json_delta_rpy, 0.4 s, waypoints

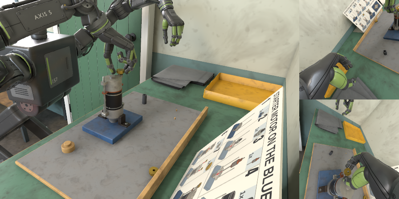R 431 -139 206, 0 0 -100, 76 65 0, 27, tips 15 26 124, 24 68 125, 6 68 125, -10 40 62, -22 40 56. L 529 210 239, 0 0 -100, -76 65 0, 33, tips 15 -23 125, 24 -70 125, 6 -71 125, -10 -40 66, -22 -39 59. Base. Camera 678 -728 427, -21 87 -46, 96 26 5

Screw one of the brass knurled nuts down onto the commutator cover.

{"right": {"position": {"x": 1.2, "y": -1.6, "z": 0.4}, "rotation": {"roll": 0.2, "pitch": -0.2, "yaw": 46.1}, "thumb": {"thumb_x": 0.2, "thumb_y": 0.1, "thumb_z": 0.0}, "index": {"index_x": 0.0, "index_y": 0.2, "index_z": 0.0}, "middle": {"middle_x": 0.0, "middle_y": -0.2, "middle_z": -0.1}, "ring": {"ring_x": 0.0, "ring_y": 0.4, "ring_z": 3.1}, "little": {"little_x": 0.1, "little_y": 0.3, "little_z": 1.5}}, "left": {"position": {"x": -0.2, "y": 0.5, "z": 0.4}, "rotation": {"roll": 0.0, "pitch": -0.1, "yaw": 0.2}, "thumb": {"thumb_x": 0.1, "thumb_y": -0.1, "thumb_z": 0.0}, "index": {"index_x": 0.8, "index_y": 0.6, "index_z": -0.3}, "middle": {"middle_x": 0.0, "middle_y": -0.5, "middle_z": 0.0}, "ring": {"ring_x": -0.1, "ring_y": -1.7, "ring_z": -1.3}, "little": {"little_x": 0.4, "little_y": 0.0, "little_z": -0.8}}}
